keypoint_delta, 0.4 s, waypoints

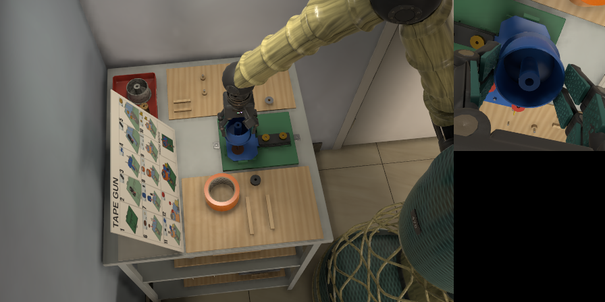R 22 1129 676, 0 100 0, -99 0 -11, 73. Base. Camera 1286, -1 89 46, 100 1 0

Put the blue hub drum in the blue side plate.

R501506493491500499511500501 B500500500
